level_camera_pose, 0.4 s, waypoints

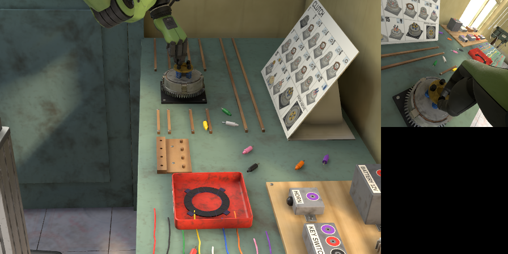R -17 708 1529, 7 100 3, 52 -1 -85, 0, tips 15 37 123, 16 57 125, 7 45 63, -10 43 56. Base. Camera 814, 2 53 85, 100 -3 0
R496677632507600503552499415000t500500500i500500500m500500500r500500500 B500500500

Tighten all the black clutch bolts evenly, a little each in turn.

R496677632516599505532499405000t503515495i503486495
